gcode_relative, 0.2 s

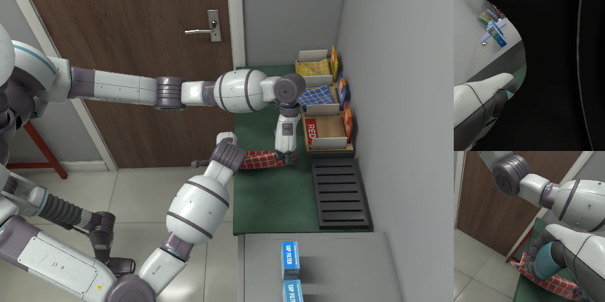R 672 152 74, 0 16 -99, 0 99 16, 0, tips 21 53 150, 29 69 154, 6 66 153. L 862 169 69, 1 17 -99, 1 99 17, 0, tips 20 -50 152, 31 -65 154, 5 -65 153. Base. Camera 781 -649 1125, -8 62 -78, 100 3 -8

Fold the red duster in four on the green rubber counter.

T1 G91 G1 X-0.7 Y-12.2 Z-8.5 A0.6 B-0.1 C0.0 S0.0
T2 G91 G1 X-1.4 Y-11.5 Z-6.9 A1.0 B0.2 C0.0 S0.0
